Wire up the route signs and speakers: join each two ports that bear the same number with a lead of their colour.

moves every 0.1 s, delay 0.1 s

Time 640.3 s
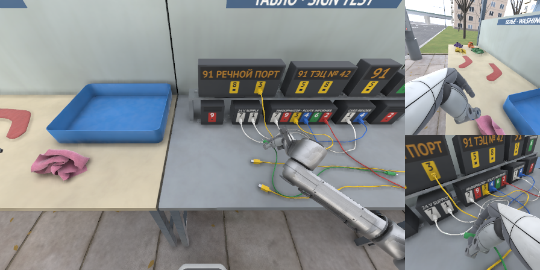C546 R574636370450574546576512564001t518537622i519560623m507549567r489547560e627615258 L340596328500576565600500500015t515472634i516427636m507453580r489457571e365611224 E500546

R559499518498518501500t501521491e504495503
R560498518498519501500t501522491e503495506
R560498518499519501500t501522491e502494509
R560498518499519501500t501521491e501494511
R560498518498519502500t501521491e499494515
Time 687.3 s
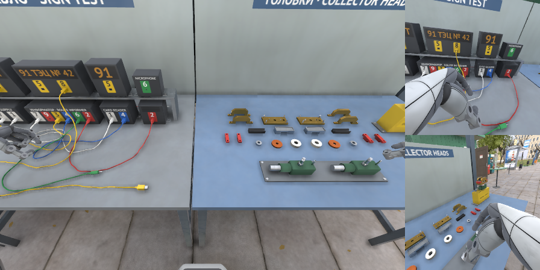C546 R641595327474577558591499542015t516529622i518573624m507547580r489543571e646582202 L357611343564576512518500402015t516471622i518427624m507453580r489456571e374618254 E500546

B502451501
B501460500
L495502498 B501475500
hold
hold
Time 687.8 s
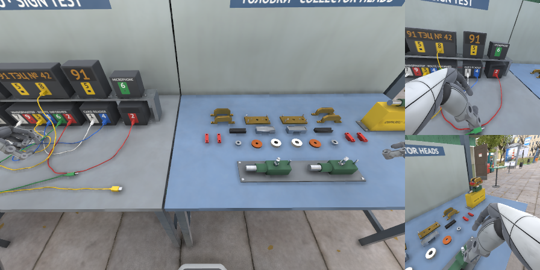C546 R639596327473577558591501542015t516529622i518573624m507547580r489543571e643582202 L355610343562577512518501402015t516471622i518427624m507453580r489456571e371618254 E500546

hold
hold
hold
hold
hold
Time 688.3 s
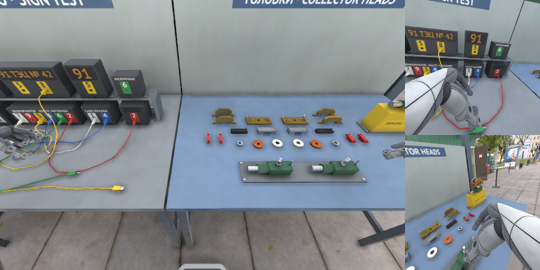C546 R640596327473577558591500542015t516529622i518573624m507547580r489543571e645582202 L356610343563577512518501402015t516471622i518427624m507453580r489456571e374618254 E500546

hold
L500510498t500499500i500502500
L502521496t500497499i500503499
L504535495t500492498i501508497m500500498r500500498
L505545494t500499500i500501500m500500501r500501500
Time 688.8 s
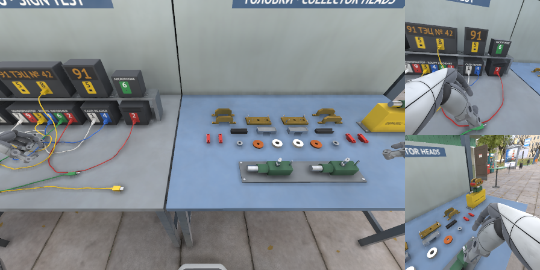C546 R640596327473577558591500542015t516529622i518573624m507547580r489543571e646582202 L357616342563577512518501402012t516470622i518429624m507453580r489456571e375620252 E500546

L504550494500501500500m500500501r500500501
L503548495i499497501r500500501
L502538496e514511496
L502525497
L501511498
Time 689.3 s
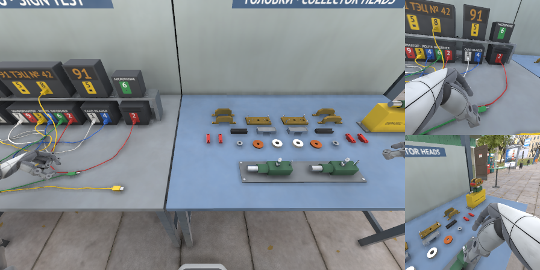C546 R640596327473577558591500542015t516529622i518573624m507547580r489543571e646582202 L359640340564576511517500401012t516469622i518429624m507453580r489457572e383628247 E500546

hold
hold
hold
L507505501
L513512502
L516515503499499500500
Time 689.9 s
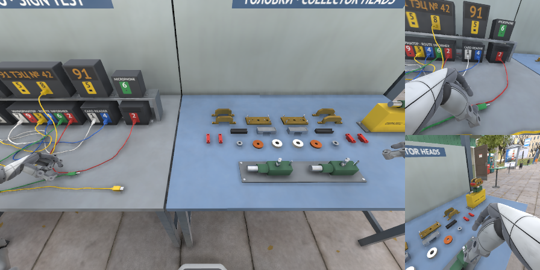C546 R640596327473577558591500542015t516529622i518573624m507547580r489543571e646582202 L360642340563577511517500401012t516469622i518429623m507453580r489457572e385629246 E500546

L514515502
L510514500
L506511498
L503506494
L502501490
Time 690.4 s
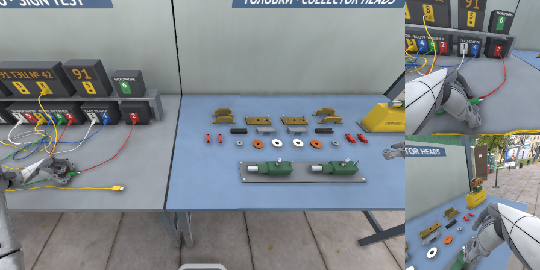C546 R640596327473577558591500542015t516529622i518573624m507547580r489543571e645582202 L366650341563577511518499402012t516469622i518429623m507453580r489457572e390633245 E500546

L501499488
L501499489
L501498491
L499497493
L496493498
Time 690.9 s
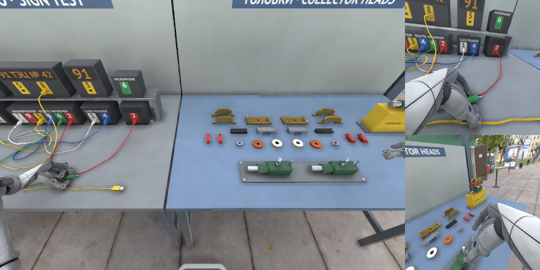C546 R640596327473577558591500542015t516529622i518573624m507547580r489543571e645582202 L367650336563577511518500402012t516469622i518429623m507453580r489457572e391634241 E500546

L494490502
L495493502
hold
hold
L500499499
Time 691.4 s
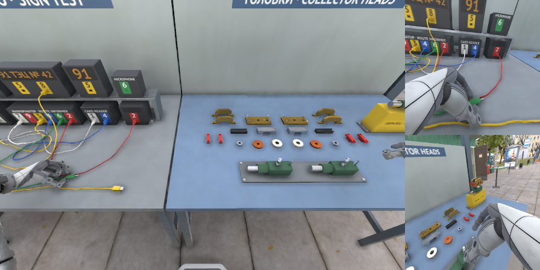C546 R640596327473577558591500542015t516529622i518573624m507547580r489543571e645582202 L365648336563577511518500402012t516469622i518429623m507453580r489457572e389633241 E500546

hold
hold
L500502502500497499500
L501504505501495499500
L502509504501496500500
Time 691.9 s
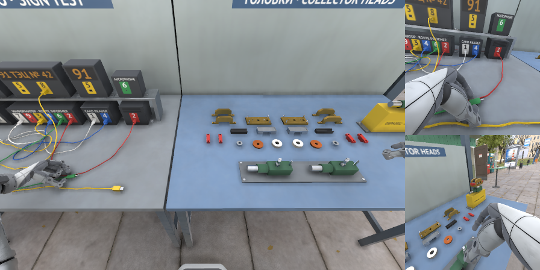C546 R640596327473577558591500542015t516529622i518573624m507547580r489543571e645582202 L365648337563576513521499402012t516469622i518429623m507453580r489457572e390633241 E500546

L503512502
L502509500
L501503499
Lt500497500i500503500
Lt501496501i501504501
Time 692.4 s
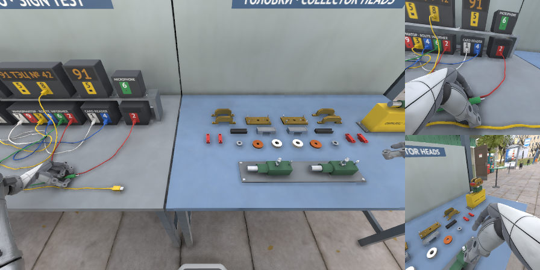C546 R640596327473577558591500542015t516529622i518573624m507547580r489543571e645582203 L365651339563577515523500403012t517469622i518429623m507453580r489457571e392635242 E500546

Li501504501
Lt500496500i500505500
Lt501496501i500505500
Li500505500
Lt501496500i501505500
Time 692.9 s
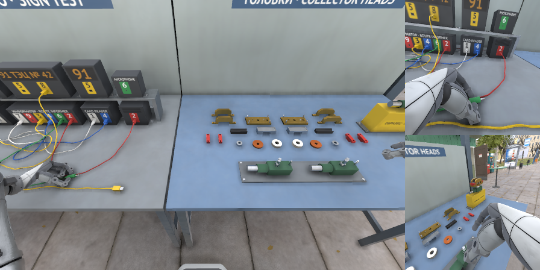C546 R640596327473577558591500542015t516529622i518573624m507547580r489543571e645582203 L365651339562577515523500403003t517464622i519435624m507453580r489457571e392635241 E500546

Lt500499500i500502500
Lt501490497i502510495m500500498r500500498
Lt502482493i503518490m500500496r500500497
Lt503476490i505523486r500500497
Lt503477491m500500497r500500497
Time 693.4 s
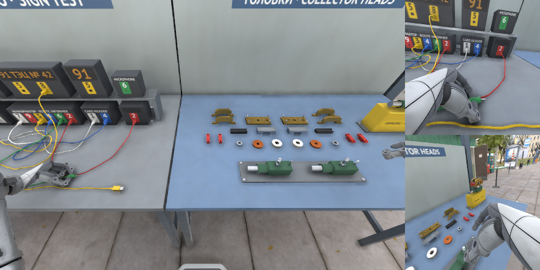C546 R640596327473577558591500542015t516529622i518573624m507547580r489543571e645582203 L366652339563577515523500403000t518462622i522439624m507453577r489456569e392635241 E500546

Lt502478490m500500497r500500497
Lt502477491m500500497r500500497
Lt502477490i504520488m500500497r500500497
Lt502477490m500500497r500499497
Lt502477490m500500497r500499497
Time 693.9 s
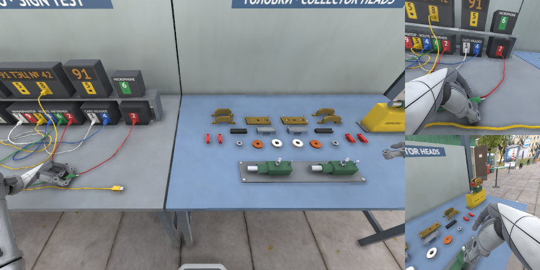C546 R640596327473577558591500542015t516529622i518573624m507547580r489543571e645582202 L366651339563576515523500403000t518462622i520439623m507453573r489456565e392635241 E500546

Lt502477490m500500497r500499497
Lt502477491m500499497r500499498
Lt502477491r500499498
Lt502477490r500499499
L499497498t502478490m500499499r500499499
L499487498t502478490
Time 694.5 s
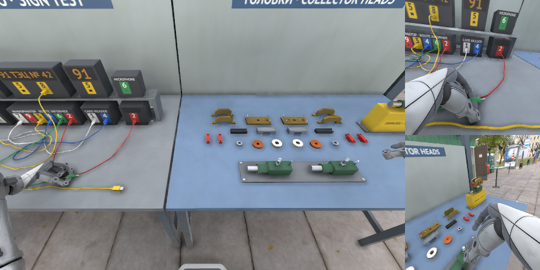C546 R640596327473577558591500542015t516529622i518573624m507547580r489543571e645582202 L366651339563576515523500403000t518462622i520439623m507452568r489454561e392635241 E500546

L500474500500499500500t502480491i503518489e496498505
L502463503500497500500t501485495i502513493r500499499
L509462511500493500500t501489496i501510495m500500499
L517466523500485500500t501486495i502513494
L525472533500478500500t501489496i501511495
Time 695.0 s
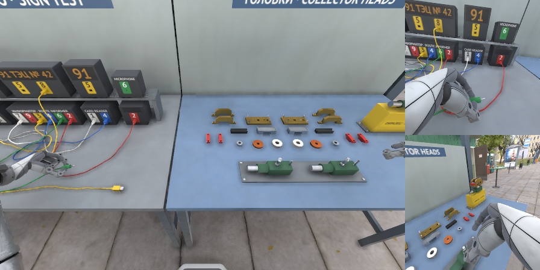C546 R640596327473577558591500542015t516529622i518573624m507547580r489543571e646582202 L368636342561577520531500405001t518462622i519438623m507451567r489453559e391634244 E500546

L531474540500474500500t501486495i502513493e539513534
L534474544500472500500t501484494i503515492m500500501r500500501e546511544
L535473546500471500500t502482492i504518490
L535473546499470501500t502479491i504519488e545499549
L535474545499470501500t502477490i504521487e533493544
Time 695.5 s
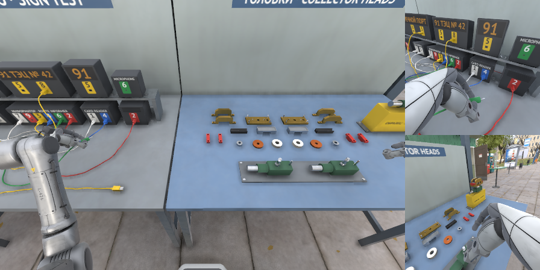C546 R640596327473577558591500542015t516529622i518573624m507547580r489543571e645581202 L384622365545577546572499431001t518462622i519438623m507451568r489453560e411639262 E500546

L535474546500471501500t502478490e520487542
L535474546500471501500t502478490e512481545
L535474547500471501500t502478490i503521487e515475552
L534474547500471500500t502478490e517468556
L530477543500474500500t502478490e522466553
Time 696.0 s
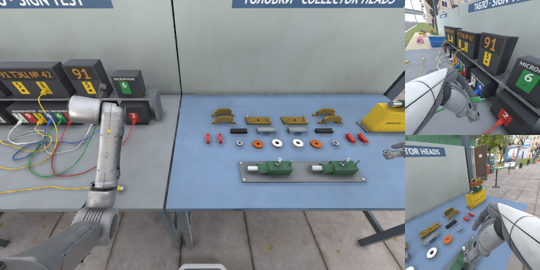C546 R640596327473577558591500542015t516529622i518573624m507547580r489543571e645581202 L401609390514578561597500478000t518461622i520439623m507451568r489453560e423631286 E500546

L523483537500480501500t502478490e523468544
L515492533500487500500t502478490
L507500531500494500500t502478490
L501505527500498500500t502478490
L499506522t502478490
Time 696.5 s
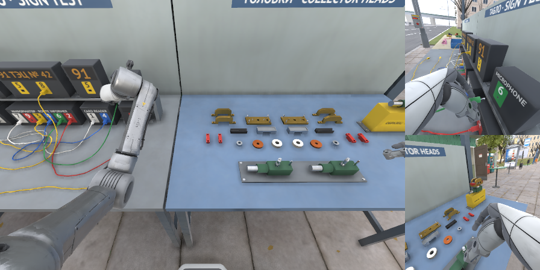C546 R640596327473577558591500542015t516529622i518573624m507547580r489543571e645581201 L410604410497578562600500505000t518461622i520439623m507451568r489453560e432616307 E500546

L498504515t502478490
L498502506t502478490
Lt502480492i503519489
Lt501486495i502514493m500500499r500500499
Lt501490497i501510495
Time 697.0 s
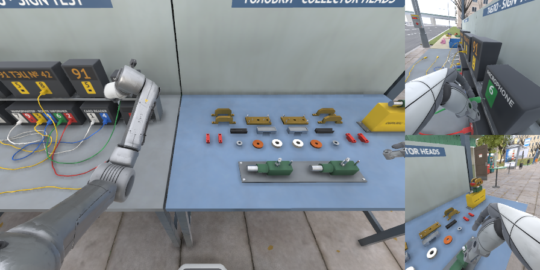C546 R640596327473577558591500542015t516529622i518573624m507547580r489543571e645581201 L410605415497578562600500505000t518461622i520438623m507451568r489453560e433612310 E500546

Lt501490497
Lt501490496
L498499499t501490496m500500501r500500501
Lt501489496
Lt501489496
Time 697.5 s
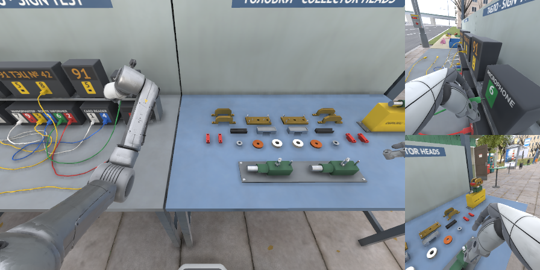C546 R640596327473577558591500542015t516529622i518573624m507547580r489543571e645581201 L410605415497578562600500505001t518462622i519438623m507451567r489453560e433612310 E500546

L499500499t501489496
Lt501489496
Lt501489496
L499498503498500499500t501489496
L498498507497500499500t501489496
L498498507t501488496i502511494
L499499505499501500500t501489496i502510495
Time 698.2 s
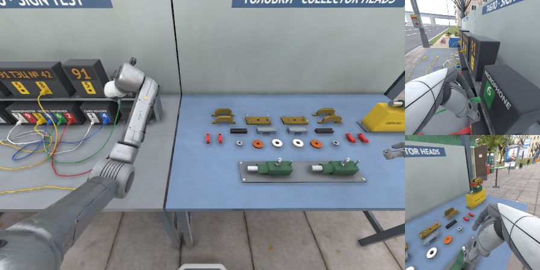C546 R640596327473577558591500542015t516529622i518573624m507547580r489543571e645581201 L409605417497580560600500505001t518462622i519438623m507451568r489453560e433610312 E500546

L499499504t501489496
L499499504500500500500t500489496
Lt501489496
Lt501489496
Lt500487496i502512494
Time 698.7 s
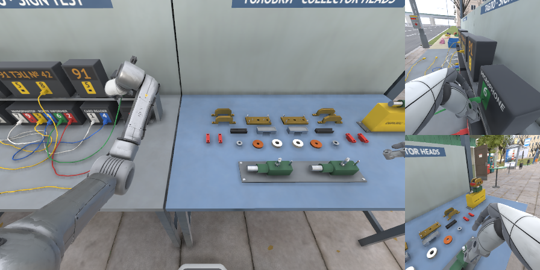C546 R640596327473577558591500542015t516529622i518573624m507547580r489543571e645581202 L409605419498580560600500504001t518462622i519438623m507451568r489453560e434608314 E500546

Lt501485494i503515492
Lt502480492i504519489r500501500
L500500504t503471486i506526482
L500500507t504468483i506529478
L501500509t504468483
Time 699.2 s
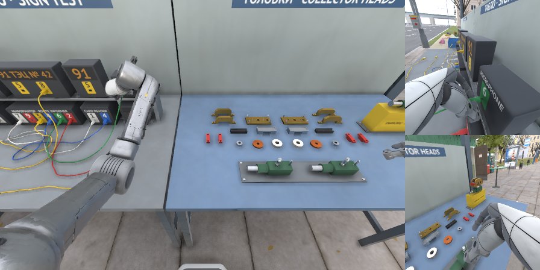C546 R640596327473577558591500542015t516529622i518573624m507547580r489543571e645582202 L410605420498580560600500504000t518461622i519439623m507451568r489454560e434608314 E500546

L501501510t504468483i507529479
L501501511t503468484
L500501512t503468484
L500500510t504468484i507529480
Lt504468484
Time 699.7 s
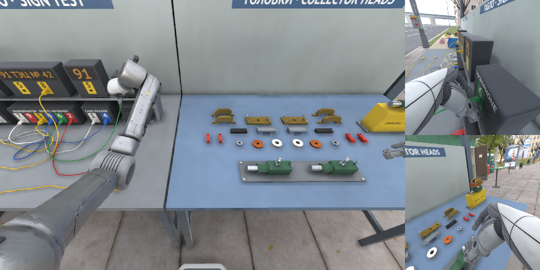C545 R640596328473577558591500542015t516529622i518573624m507547580r489543571e645582203 L410606424497580560600500505000t518461621i519439622m507451568r489454560e434605317 E500546

Lt504468484
Lt504468484
Lt504468484
Lt504468484
L501500508t503475489i505523486
L500500504t501491497i502509496
L499499498t500501500i500500501
L499492492i500499500
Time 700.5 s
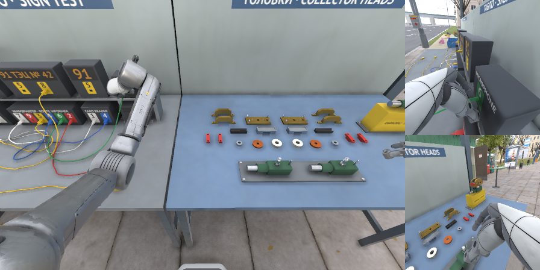C545 R640596328473577558591500542015t516529622i518573624m507547580r489543571e645582203 L410605424497580560600500504000t518462621i519439622m507451568r489454560e434605317 E500546

L500484485t500501500e496503497
L500475472i500500499
L500472461t500502500i500498500m500501502r500501502
L499477453500504499500t499506501i499493501m500501506r500502505
L498488450500510499500t499508501i499491501m500502508r500501506
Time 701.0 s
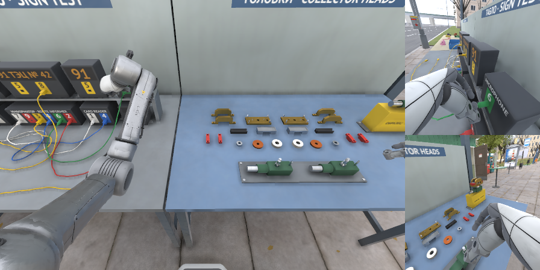C546 R640596327473577558591500542015t516529622i518573624m507547580r489543571e645582201 L410597412498580560600500504003t517463621i519437622m507452568r489454561e433609312 E500546

L497506450500519499500i499492501m500501508r500501506e483535464
L496521451500527499500m500500506r500501506e477541452
L495529451500531499500e475541444
L495531450500533499500m500500502e474536440
L496531451501534499500r500500501e473530438
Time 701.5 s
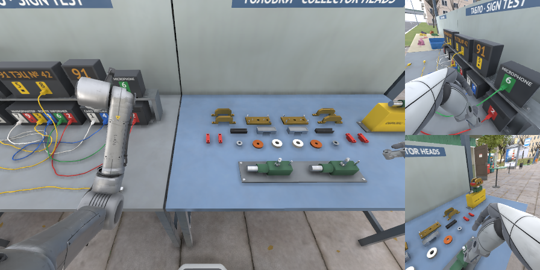C546 R640596327473577558591500542015t516529622i518573624m507547580r489543571e645581202 L410601387521579557595499468015t516471622i518427624m507453579r489456570e424627292 E500546

L497531451501534499500m500500501e472524437
L497531452501534499500e470518437
L497531452501534499500e469511437
L497531452501534498500
L497531452501533498500
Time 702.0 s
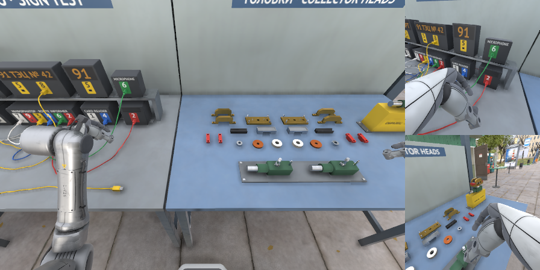C546 R640596327473577558591500542015t516529622i518573624m507547580r489543571e645582202 L410618362551578536559499419015t516471622i518427624m507453580r489456571e409639259 E500546

L498531451501531498500
L499531450501528499500
L499531451501523499500e487495453
L499529454500519499500e494496459
L499522464500514499500
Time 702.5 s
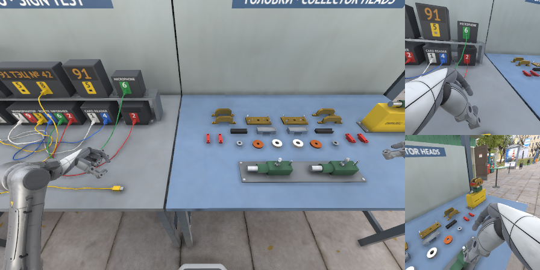C546 R640596327473577558591500542015t516529622i518573624m507547580r489543571e645582202 L410634336563577507511500401015t516471622i518427624m507453580r489456571e397638231 E500546

L499515476500509499500
L499507488
L499502495
hold
hold
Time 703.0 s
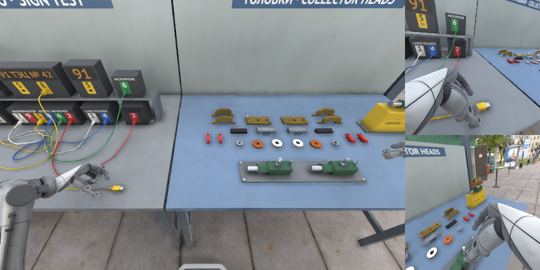C546 R640596327473577558591500542015t516529622i518573624m507547580r489543571e645582202 L410641325564577498497500400015t516471622i518427624m507453580r489456571e396636222 E500546

L506507499
L512514500
L514517500
L512517499
L508517499
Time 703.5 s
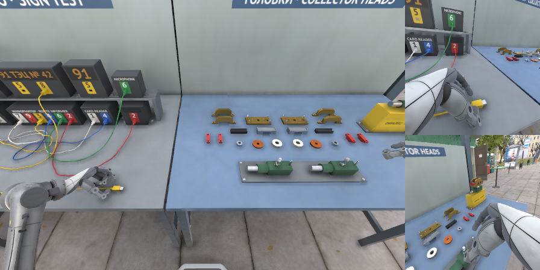C546 R640596327473577558591500542015t516529622i518573624m507547580r489543571e645582202 L415647325564577498497500400015t516471622i518427624m507453580r489456571e400638221 E500546

L505514498
L502508499
hold
Lt500497501i500503500
Lt501496501i500505500
